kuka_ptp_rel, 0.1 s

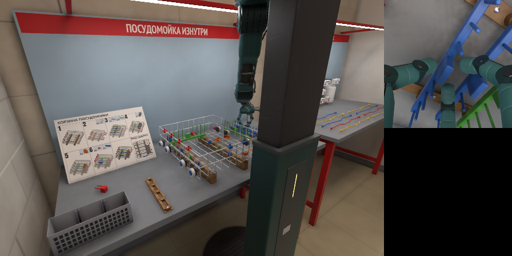R joints 41 24 61 -33 -61 -121, 405 -353 59, 0 1 -100, -1 100 1, 32, tips 0 -24 152, 21 12 152, -21 12 152. Torso joints 828. Base. Camera -478 595 505, 81 -47 -34, -51 -86 -4

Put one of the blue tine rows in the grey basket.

PTP_REL {A1 0.00, A2 0.05, A3 -0.13, A4 -0.03, A5 0.07, A6 0.05}
GRIP(32.2)
